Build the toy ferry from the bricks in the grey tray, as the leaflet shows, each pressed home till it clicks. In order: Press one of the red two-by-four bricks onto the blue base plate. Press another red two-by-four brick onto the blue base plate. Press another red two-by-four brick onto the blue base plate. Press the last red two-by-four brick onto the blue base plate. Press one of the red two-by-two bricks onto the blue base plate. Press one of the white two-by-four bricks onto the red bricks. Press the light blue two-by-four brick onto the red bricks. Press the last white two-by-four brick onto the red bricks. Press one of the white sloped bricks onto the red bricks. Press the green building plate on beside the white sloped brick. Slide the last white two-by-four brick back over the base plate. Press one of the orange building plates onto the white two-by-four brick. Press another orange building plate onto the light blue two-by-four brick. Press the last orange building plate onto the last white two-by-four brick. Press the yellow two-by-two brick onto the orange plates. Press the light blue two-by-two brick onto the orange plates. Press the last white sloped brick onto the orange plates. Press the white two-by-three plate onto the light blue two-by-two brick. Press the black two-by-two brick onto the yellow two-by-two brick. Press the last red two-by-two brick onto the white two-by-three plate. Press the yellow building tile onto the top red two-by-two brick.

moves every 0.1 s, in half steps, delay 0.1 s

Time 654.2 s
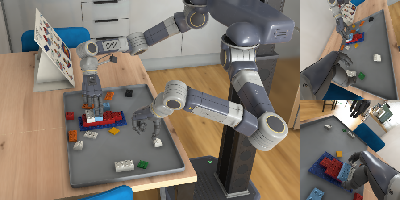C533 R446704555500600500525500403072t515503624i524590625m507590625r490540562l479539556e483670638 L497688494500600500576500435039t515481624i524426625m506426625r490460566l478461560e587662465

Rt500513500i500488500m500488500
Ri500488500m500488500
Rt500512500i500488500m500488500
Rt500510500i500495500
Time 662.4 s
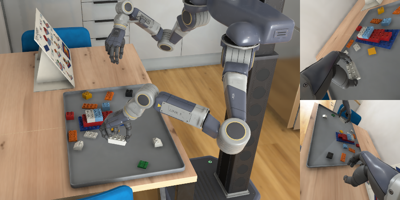C533 R461688634500600500465500406037t515521624i523573626m506572626r490540566l479539560e521685683 L469706512500600500596500472058t515490624i524417625m506417625r489457556l478458551e563670469

L487492549500536500500e460484502
L487492549502536501500e459484504
L487494549502534501500e457488507
L487494549500534500500
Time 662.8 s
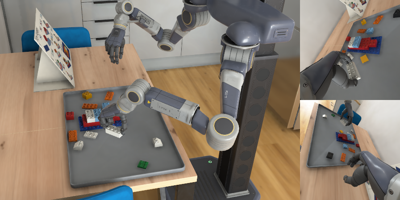C533 R461688634500600500465500406037t515521624i523573626m506572626r490540566l479539560e521684683 L466705523500600500585500447058t515490624i524417625m506417625r489457556l478458551e554667470

L487494549500534500500
L487494549502534501500
L487492549502534501500
L488492550500536500500
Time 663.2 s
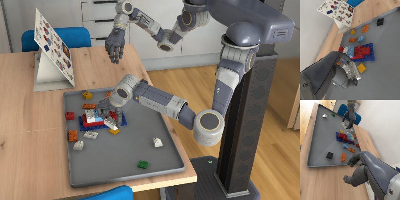C533 R461688634500600500465500406037t515521624i523573626m506572626r490540566l479539560e521685683 L462704534500600500568500426058t515490624i524417625m506417625r489457556l478458551e544665473

L487494549500536500500e447484525
L486494551500534500500
L486494551500534500500
L486494551502534501500t502475497
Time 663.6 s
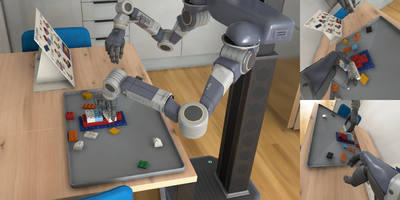C533 R461688634500600500465500406037t515521624i523573626m506572626r490540566l479539560e521685683 L459702545501600500545500411058t515490624i524417625m506417625r489457556l478458551e533662478

L487504556502528501500
L487516556499522502500
L491528535499512502500e476504529
L498532511e494508513
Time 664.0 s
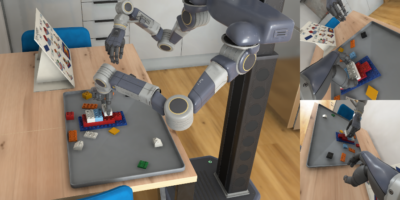C533 R461688634500600500465500406037t515521624i523573626m506572626r490540566l479539560e521685683 L455705557500600500526500403058t515490624i524417625m506417625r489457556l478458551e522662487

L503526499
L504514498t502473496
L502506497500500500500
hold
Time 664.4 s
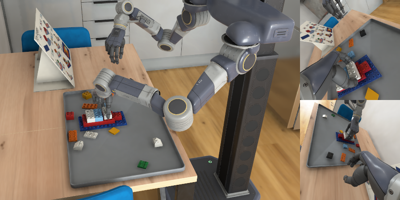C533 R461688634500600500465500406037t515521624i523573626m506572626r490540566l479539560e522684683 L455709558500600500526500403058t515490624i524417625m506417625r489457556l478458551e522663489

hold
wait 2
L499502494
L494500491500502500500
hold
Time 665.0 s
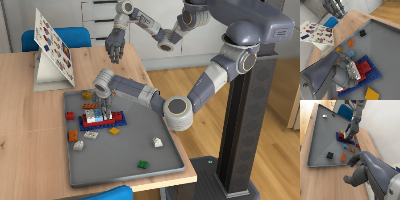C533 R461688634500600500465500406037t515521624i523573626m506572626r490540566l479539560e521684683 L454709557500600500526500403058t516490624i524417625m506417625r489457556l478458551e522663489

hold
L503502499
L503504499
L503510499
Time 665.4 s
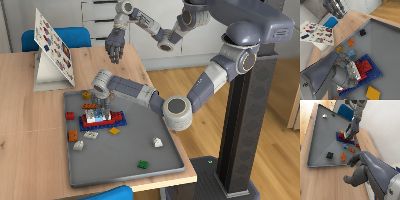C533 R461688634500600500465500406037t515521624i523573626m506572626r490540566l479539560e521684683 L454709557500600500525500403058t516490624i524417625m506417625r489457556l478458551e522663489

L503520499
L503528499
L503534499
L503530499
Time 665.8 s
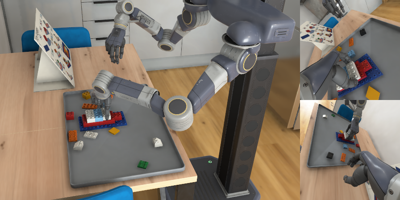C533 R462688634500600500465500406037t515521624i523573626m506572626r490540566l479539560e521684683 L454711557499600501525501403058t516491624i524418625m507418625r489457556l478458551e522664490

hold
hold
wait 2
L503508499t500486499i500507500m500506499
L503500499t500499500i500500501m500501500
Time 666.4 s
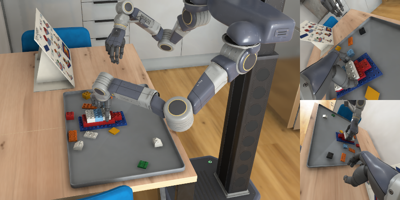C533 R462688634500600500465500406037t515521624i523573626m506572626r490540566l479539560e521684683 L454712557499600500525501403058t516491624i524418625m507418625r489457556l478458551e522665490

Lt500502500i500499500m500499500
L504498498t500502500i500497500m500497500
L504482498t500503500i500496499m500496500
L503466499t500505500i500494500m500494500r500501502l500501501e492480494
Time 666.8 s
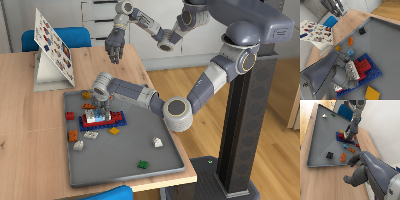C533 R461688634500600500465500406037t515521624i523573626m506572626r490540566l479539560e521684683 L454712557500600500525500403062t516493624i524416626m507416625r489457556l478458551e522665490

L503464499500500500500t500503500r501504503l500500503
L503472499r500501505l500501503
L501484498r500501504l501502506
Lr500500507
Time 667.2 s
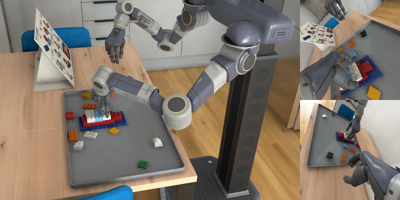C533 R461688634500600500465500406037t515521624i523573626m506572626r490540566l479539560e521685683 L454705557500600500525500403072t516497624i524410626m507410625r490460559l478459553e521661489

hold
hold
L503496499l501500502
hold
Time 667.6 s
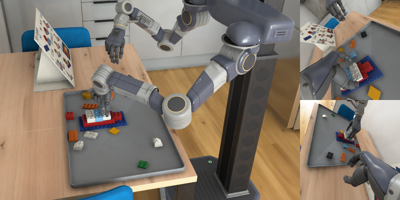C533 R461688634500600500465500406037t515521624i523573626m506572626r490540566l479539560e521685683 L454705557500600500525500403072t516497624i524410626m507410625r490460565l478461558e521661489

hold
hold
Lt499491500i500508500m500508500
L501498498t499488500i500511500m500512500
Lt500488500i500511500m500512500
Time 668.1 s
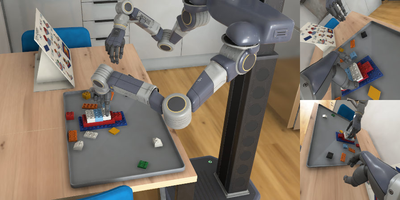C533 R461688634500600500465500406037t515521624i523573626m506572626r490540566l479539560e521685683 L454704557500600500525500403069t515496624i524411626m507411625r490460566l479461560e521661489

Lt500489500i500512500m500512500
Lt500491500i500505500m500505500
Lt500498500i500506500m500505500
Lt500497500i500503500m500503500
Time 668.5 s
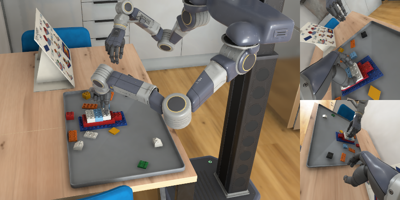C533 R461688634500600500465500406037t515521624i523573626m506572626r490540566l479539560e521685683 L454704557500600500525500403040t515481624i524426626m507426625r490460566l479461560e521661489

L503500499m500501500
L503508499t501489498i499506499m500505499r500500498l500500498
L503520499t500498500i500502500m500501500r500500501l500500499
L503528499i500499500r500500501l500500501
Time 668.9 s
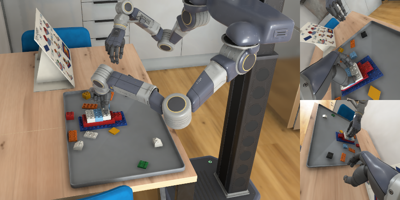C533 R461688634500600500465500406037t515521624i523573626m506572626r490540566l479539560e521685683 L454705557500600500525500403033t515477624i524430626m507429625r490460566l479461559e521661489

L502534497m500498501r500500501l500500501
L502532494t499506501
L503532492t499507501i501495501
Li501494502m500496502
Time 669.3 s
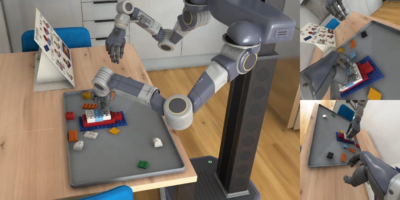C533 R462687634500600500465500406037t515521624i523573626m506572626r490540566l479539560e521685683 L454707558499600502525502403025t516473624i523433624m506432624r490460566l479461560e522663489

Lt499508501i501493502m500495502
Lt499509501i501492502
Lt498510502i501491503m500494503
Lt498511502m500493503
Lt498512502i501490503
Lt498513502i501489503m500493503
L503538492t498514501i502488502m500493502
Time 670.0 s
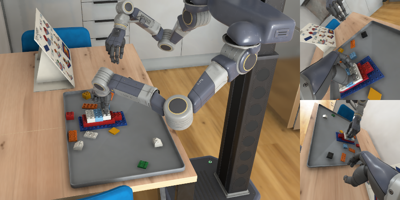C533 R462688634500600500465500406037t515521624i523573626m506572626r490540566l479539560e521685683 L453706558499600503525503403026t516473624i523433625m506431625r490460566l479461560e522663489

L503542492t498515501i502487502m500492502
L503544492i502485502
Lt497516502m500492503
Li502483503
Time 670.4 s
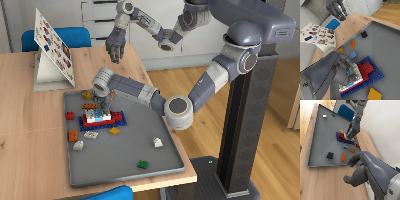C533 R462687634500600500465500406037t515521624i523573626m506572626r490540566l479539560e521685683 L453707558499600503525503403027t516474624i523434624m506430625r490460566l479461560e522664490

Lt497517501
Lt497518501i502481503
Lt497519501i502480503m500492503
Lt496519501i502479503
Lt496520501i502478503
Li502477503
L504548491t496521501i502476503
L504552491t496522501i502476502m501492503
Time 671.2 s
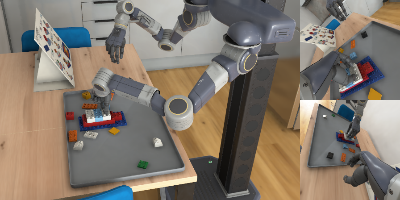C533 R462687634500600500465500406037t515521624i523573626m506572626r490540566l479539560e521685683 L453707558499600504525504403028t516474624i523433625m506429625r490460566l479461560e522664489

Li502476501
Lt496522500m500504499
Lt496523500i503474501m500507498
hold
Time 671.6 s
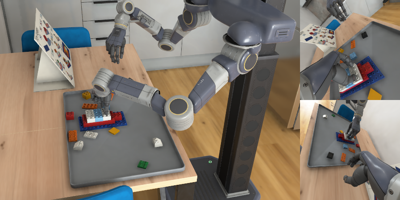C533 R462687634500600500465500406037t515521624i523573626m506572626r490540566l479539560e521685683 L453707558499600504525504403033t515475624i523433624m507422628r490460566l479461560e522664490

Li503473502m500503499
Lt496523500i503472502m500502499
hold
Lt496524500
Lt499507501i501490502m500502499
L502552489t500497500i500498501m500505499r500500498l500500498
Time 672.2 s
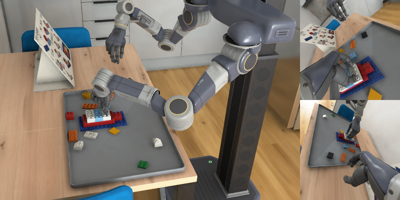C533 R462687634500600500465500406037t515521624i523573626m506572626r490540566l479539560e521685683 L453707558499600504525504403030t515476624i523433624m507428625r490460566l479461560e522664490

L502554489t501490498i500502500m499507498r500500497l501500497
L503554488t501487497i500503501m499507498
Lt501490498i500501502r500500497l501499497
Lt500495499i500499502m500504499r500500497
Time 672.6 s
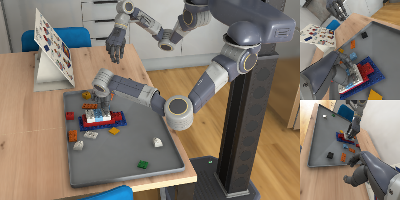C533 R462687634500600500465500406037t515521624i523573626m506572626r490540566l479539560e521685683 L453707559499600504525505403025t516473623i523435622m506431624r490460563l479461557e522664490

Lt500498500i500498503m500502500l500500498
Lt500499500i500497502r500500497l500500498
Lt500501501i500496503m500501501
Lt500502501m500500501r500499499l500499499
Lt500503501l500499500
L504546486t500504501i501495503l500500501
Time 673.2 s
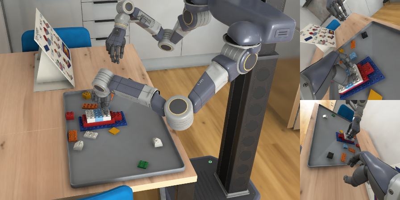C533 R462687634500600500465500406037t515521624i523573626m506572626r490540566l479539560e521685683 L453707558499600504525505403025t516472623i523435622m506430624r490460559l479460553e522664490

L504516486t500506501i501494503m500498501r500500502l500500502e499490494
L504484486t500509501i501491503m500495501l500500503e494474491
L504470491t500508501i501491502m500495500l500500503
L507464497t499507500i500493500r500500502l500500503
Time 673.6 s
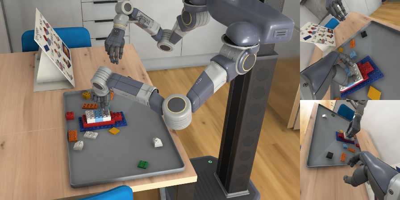C533 R461688634500600500465500406037t515521624i523573626m506572626r490540566l479539560e521685683 L453705557500600501525501403036t516479624i524428625m506427626r490459561l478460556e521662489

L521478490
L535498480499500502500r500500502
L556512463499498504500r500500502
L572514449497498508500l500501501e574524446
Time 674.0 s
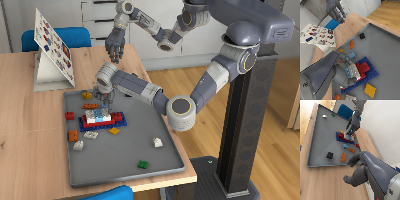C533 R461687634500600500465500406037t515521624i523573626m506572626r490540566l479539560e521684683 L459702553499600500525500403046t515484624i524423625m506423626r490459563l478460558e524661485

L584514443496500509500r500500502e589524446
L589516442498500511500e601528452
L589518442498500511500l501500501e609528462
L589518442496500509500e614528473
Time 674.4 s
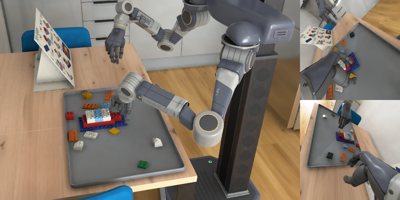C533 R461688634500600500465500406037t515521624i523573626m506572626r490540566l479539560e521684683 L477705541491600498526500403046t515484624i524423625m506423626r490459565l478461559e544667474

L589518442496500509500e620524481
L588518443496500509500e625520492
L584516445497500508500e622514504
L576516450498500506500e612508512
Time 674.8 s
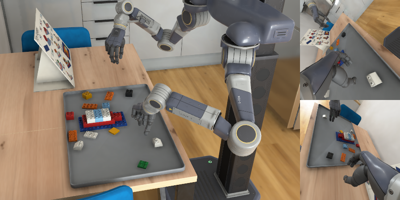C533 R461688634500600500465500406037t515521624i523573626m506572626r490540566l479539560e521685683 L496709528482598495527500404046t515484624i524423625m506423626r490459566l479460560e572673470

L559512462
L538508475
L518504488498502499500
L505502496
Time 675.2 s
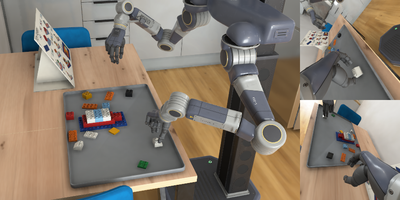C533 R462688634500600500465500406037t515521624i523573626m506572626r490540566l479539560e521685683 L507711521480598495526500404046t515484624i524423625m506423626r490459566l479460560e592674473

L501502498500500500500
hold
L503500499
hold
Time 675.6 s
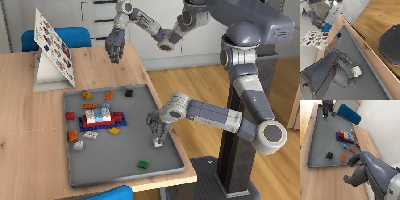C533 R461688634500600500465500406037t515521624i523573626m506572626r490540566l479539560e521685683 L507711521480598495526500403046t515484624i524423625m506423626r490459566l479460560e592674473

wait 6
L500524500t500492500i500508500m500509500
L502544501t500488500i500511500m500512500
L502532501t500488500i500511500m500512500
L500512500t500495500i500504500
